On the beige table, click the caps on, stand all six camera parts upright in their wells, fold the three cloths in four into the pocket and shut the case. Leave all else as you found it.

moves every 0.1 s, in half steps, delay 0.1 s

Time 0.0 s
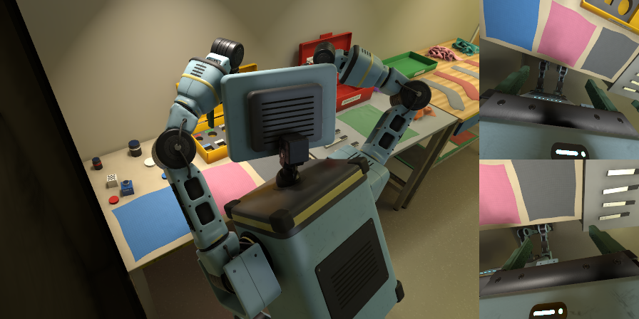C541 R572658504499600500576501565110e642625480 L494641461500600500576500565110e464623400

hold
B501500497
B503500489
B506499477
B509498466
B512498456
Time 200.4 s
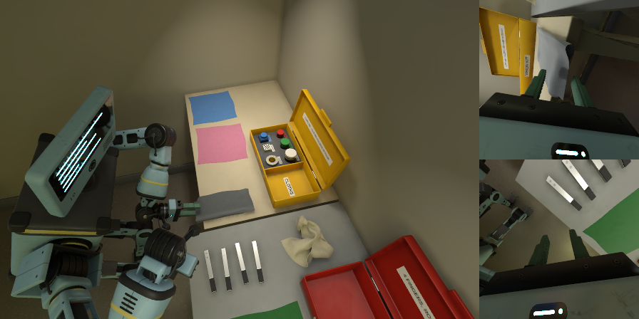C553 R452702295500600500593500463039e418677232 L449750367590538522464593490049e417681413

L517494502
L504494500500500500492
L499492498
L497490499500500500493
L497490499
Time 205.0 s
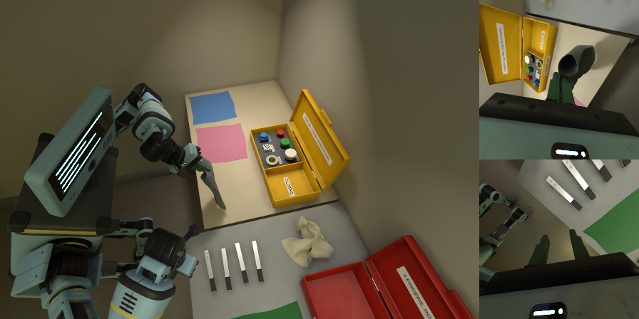C553 R452702295500600500593500464039e418677232 L466683375561578515424563481002e403654436

L496444505
L498452504
L499462503
L499474503
L498484501
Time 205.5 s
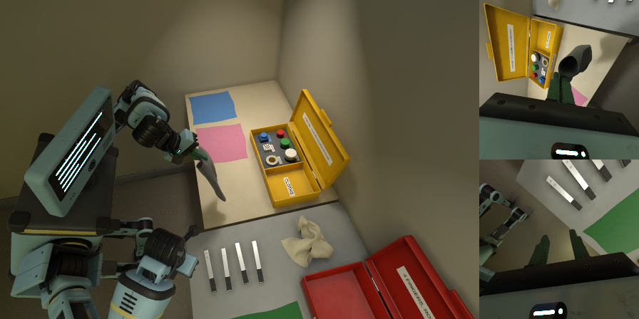C553 R452702295500600500593500463039e418677232 L465670376560579515424562481002e401650434

L500492500
hold
hold
L500500500499500503500
hold
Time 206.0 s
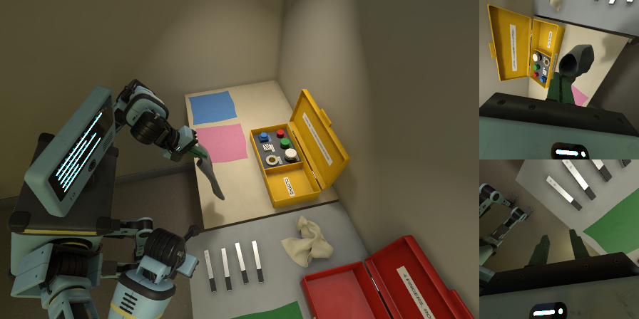C553 R452702295500600500593500463039e418677232 L465668376560579515424562481002e400649434

hold
hold
hold
hold
hold
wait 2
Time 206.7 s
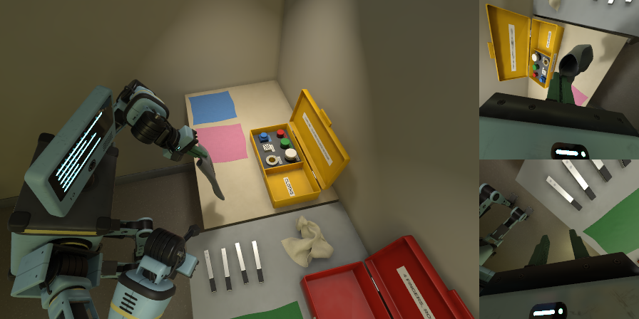C553 R452702295500600500593500463039e418677232 L465668376559579514423561481002e401649434

hold
hold
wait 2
B508500500
B522499501
B536499501
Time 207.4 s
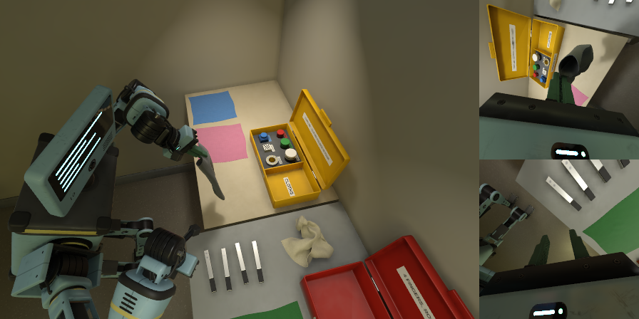C553 R455701296501600500593499464039e422677232 L468667376560579514424562481002e404649435

B543499502
B539499501
B526499501
hold
B500500500
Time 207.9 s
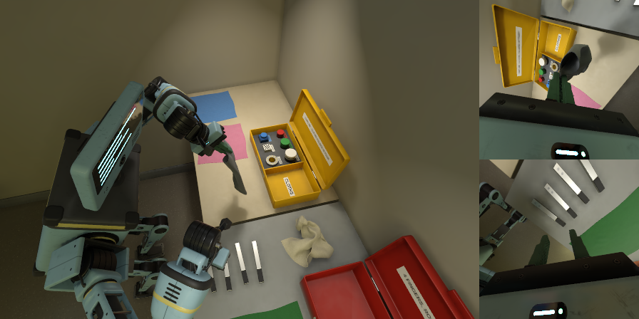C553 R474702300500600500593500464039e439677236 L486669381559580515423561481002e420649438

B499500500
B502500500
B504500500
B505500500
B505500500
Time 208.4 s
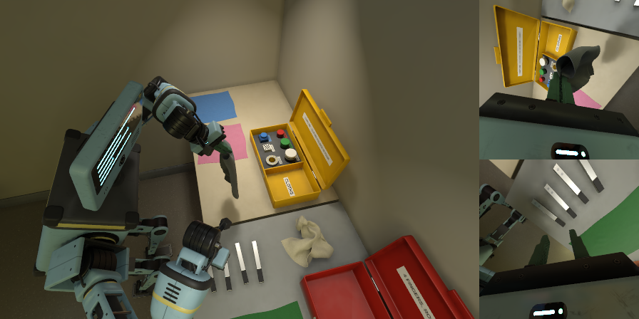C553 R474702300500600500593500464039e439677236 L486668381559579515423561481002e421649438

B506499500
B507499500
B508500501
B508500501
B508500500
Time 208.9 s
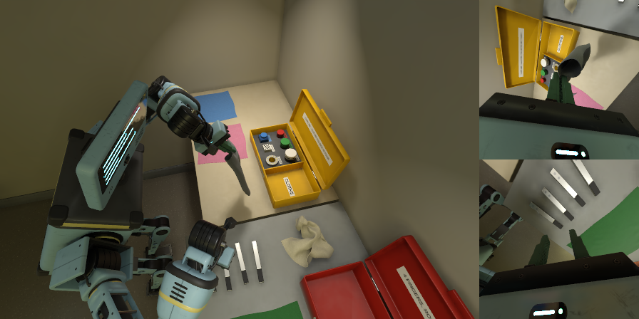C553 R477702301500600500593500464039e443677237 L490668382559579515423561481002e425649439

B509500500
B510500500
B510499500
B510499500
B510500501
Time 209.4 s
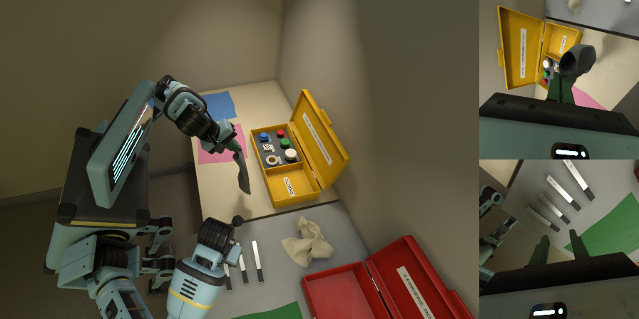C553 R483702302500600500593500464039e449677238 L495668382559579515423561481002e430649440

B510500501
B511500500
B511500500
B511499500
B510499501
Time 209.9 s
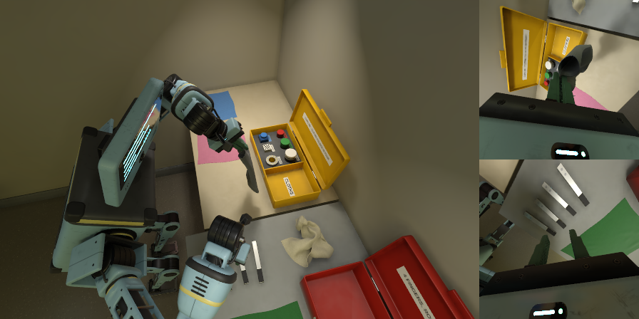C553 R489702303500600500593500464039e455677239 L501668384559579515423561480002e436649441

B510500501
B510500500
B509500500
B508500500
B508499500
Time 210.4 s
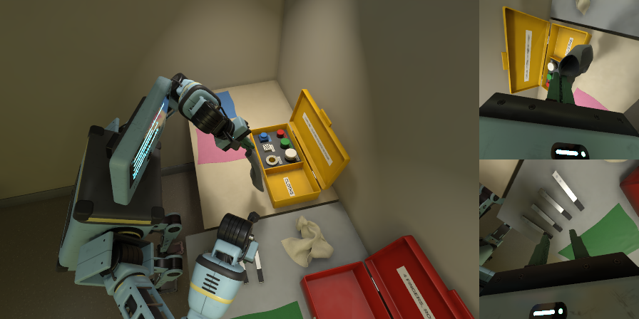C553 R494702304500600500593500464039e460677241 L506668385559579515423561480002e441649443

B508499500
B507500501
B506500501
B505500500
B505500500
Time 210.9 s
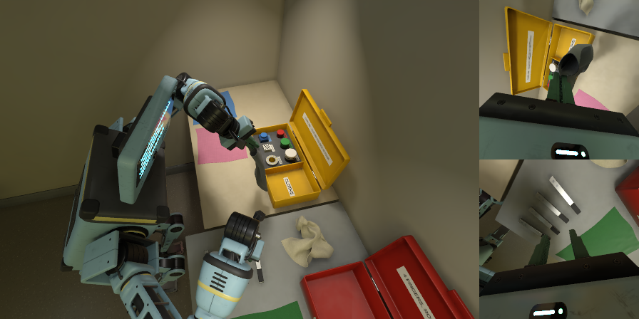C553 R497702305500600500593500465039e464677241 L509668386559579515423561480002e444649443

B504500500
B503500500
hold
hold
hold
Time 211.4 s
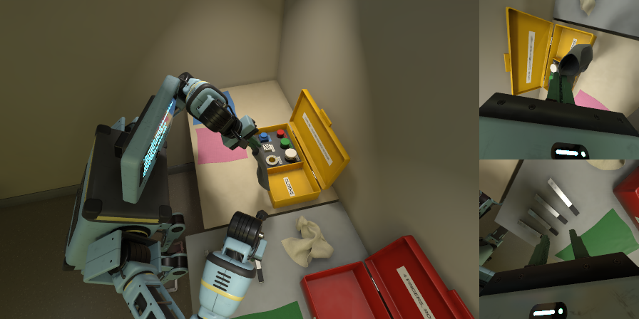C553 R499702306500600500593500465039e465677242 L511668386559579515423561480002e445649444

hold
hold
hold
hold
hold
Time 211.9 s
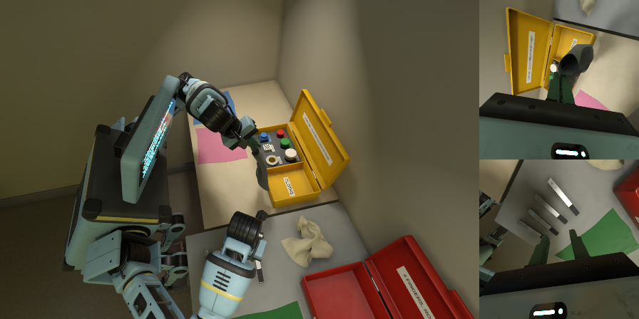C553 R498702306500600500593500465039e465677242 L511668386559579515423561480002e445649444

hold
hold
hold
hold
hold
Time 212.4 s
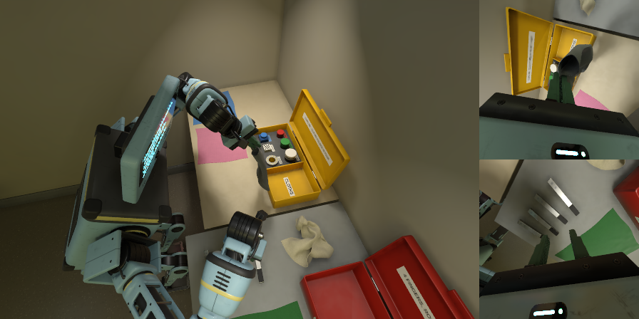C553 R498702306500600500593500465039e465677242 L511668386559579515423561480002e445649444

hold
hold
hold
hold
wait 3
L508500502
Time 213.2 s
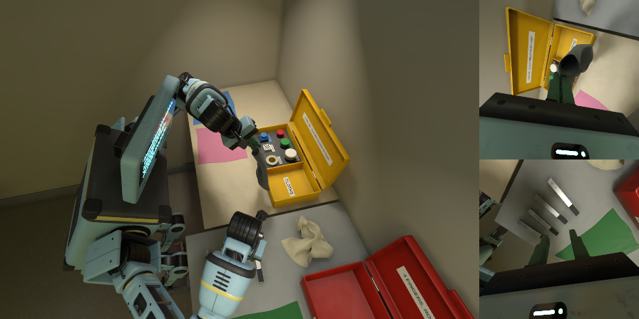C553 R498702306500600500593500465039e465677242 L511668386559579515423561480002e445649444

L518502503
L531506505
L541506506
L548506507
L551506507
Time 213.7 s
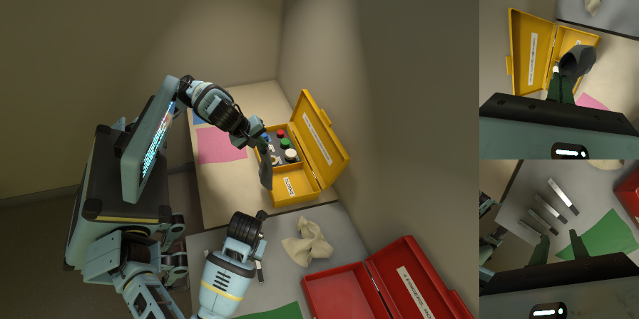C553 R498702306500600500593500465039e465677242 L520669388559580515423561480002e448652441

L550508510
L544512509499502498500
L534520506
L523528503
L511536503e505512509
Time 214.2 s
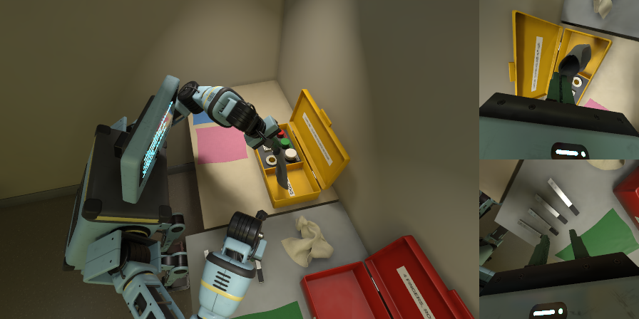C553 R499702306500600500593500465039e465677242 L530674390559579514423561481002e451656438

L504544502e504510514
L501544502e506516515
L503544501e508520514
L503544501
L504540500
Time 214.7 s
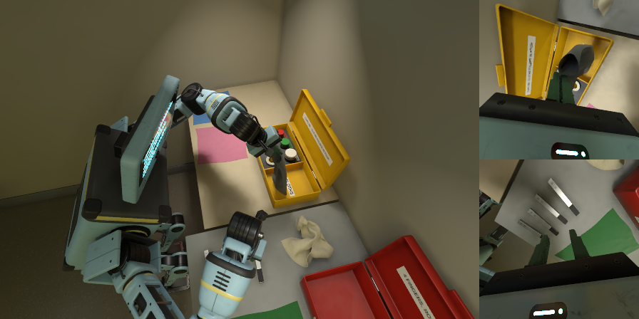C553 R499702306500600500593500465039e465677242 L531686390560579514423561481002e453661442

L510534501
L514526504
L516520504
L519518505
L522516506
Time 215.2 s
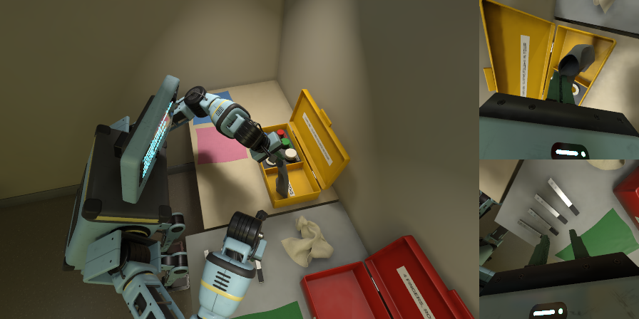C553 R498702306500600500593500465039e465677242 L535693391559579514423561480002e455665442

L522516506
L519518505
L519518505502500499500
L521518504501500497500
L521520504501500497500
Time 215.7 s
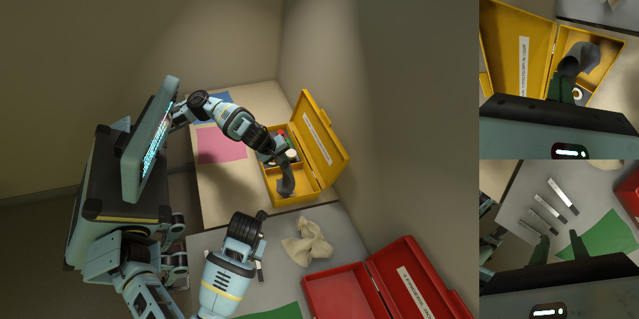C553 R498702305500600500593500465039e465677242 L541698392560579515424562481002e457669441

L522520506501500497500
L519518505501500497500
L514514504501500497500
L508510502501500497500
L505504501
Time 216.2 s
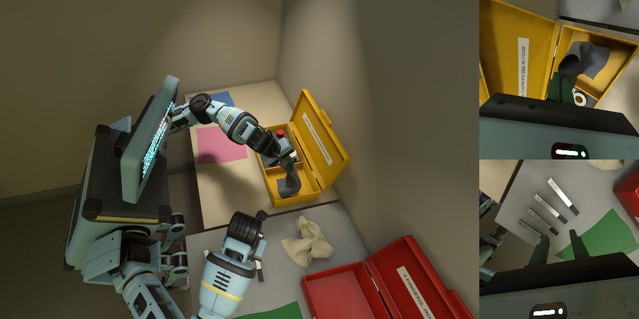C553 R499702306500600500593500465039e465677242 L545702393562577515425564481002e458672440

hold
hold
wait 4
L503502501
L505506501
L511512503e501500495
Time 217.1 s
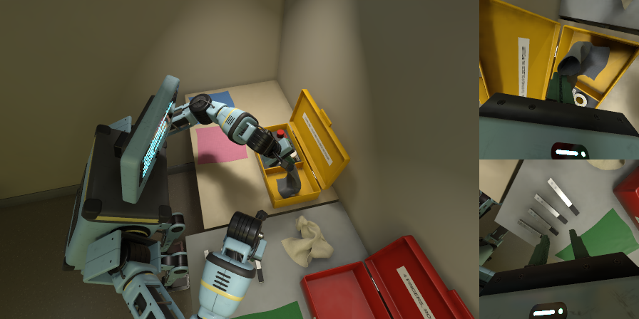C553 R498702306500600500593500465039e465677242 L546703393562577515425564481002e458672440

L516516504501500497500
L521518504
L522520506501500497500
L522520506501500497500
L522520506501500497500
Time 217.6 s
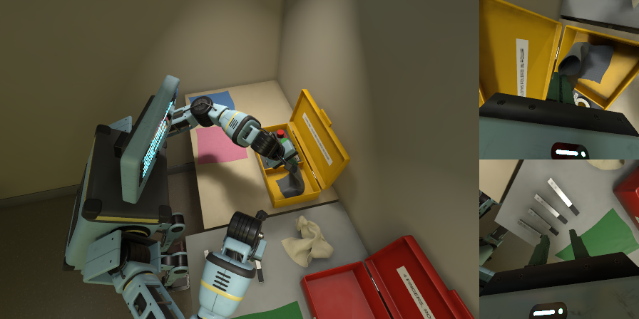C553 R499702305500600500593500465039e465677242 L551707395564576516427565482002e460675438

L522520506501500497500
L521520504501500497500
L521520504500500496500
L522520506
L523520507501500497500
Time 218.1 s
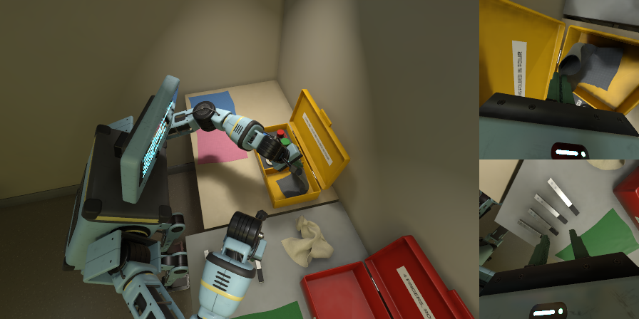C553 R498702305500600500593500465039e465677242 L557713396566574516429568482002e461679435

L521520504
L521518504501500497500
L520518507502500496500
L520520507502500496500
L518518503
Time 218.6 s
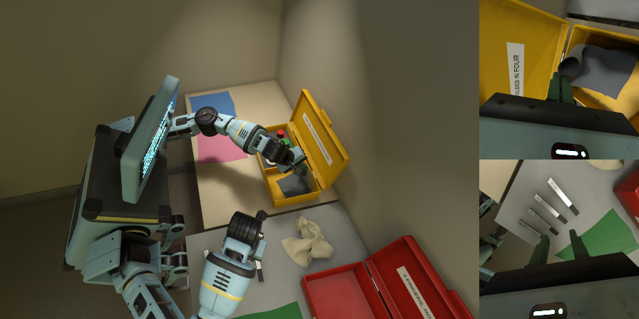C553 R498702306500600500593500465039e465677242 L563718398567572517430569483002e462684432

L513512502499500498500
L508508502
hold
L503500501
hold
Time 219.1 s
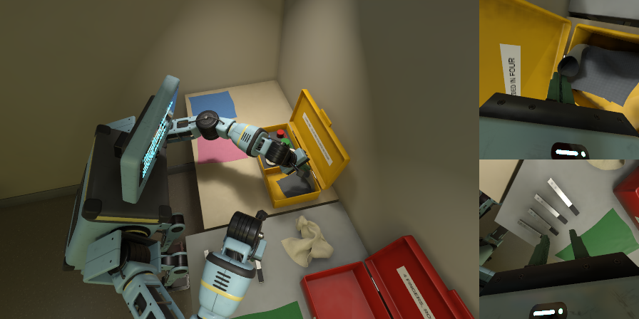C553 R498702306500600500593500465039e465677242 L566721398568571517431570482002e463685430

L500500500
hold
hold
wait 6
L495502499
L492504498
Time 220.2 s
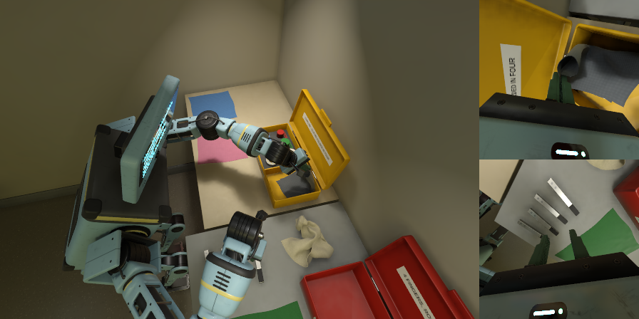C553 R499702305500600500593500465039e465677242 L565721398568571517431570482002e463685431

L485506497499500503500
L478508494499500505500
L474508492498500508500
L473510493498500508500e496490514
L471512494498500508500
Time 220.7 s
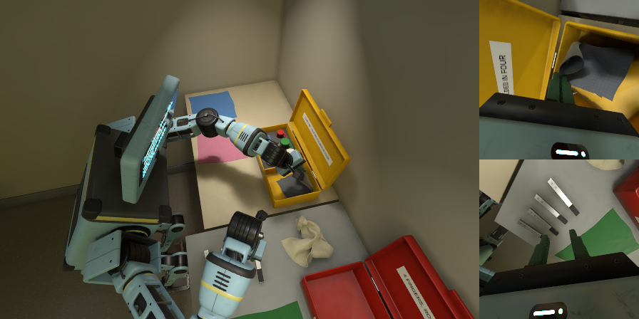C553 R499702305500600500593500465039e465677242 L559723397565575516428567482002e462684435

L471514494498500508500
L475516494498500508500
L475518494497500511500
L475520494497500511500
L476522495497500511500
